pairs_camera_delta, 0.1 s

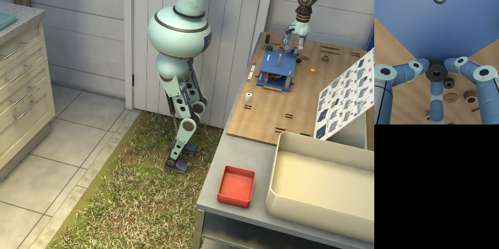R 494 -340 1881, -8 80 59, -11 -60 79, 22, tips 0 -19 146, 16 10 147, -17 10 146. Base. Camera 1755, 8 -80 -59

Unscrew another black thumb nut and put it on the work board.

position x=+0 y=-1 z=-1 rotation rx=+2.1 ry=-22.1 rz=-16.3 grip=-14 thumb thumb_x=+0 thumb_y=+10 thumb_z=-4 index index_x=-14 index_y=-9 index_z=-8 middle middle_x=+14 middle_y=-7 middle_z=-7 | base forward=+0 left=+0 turn_left=+0.0
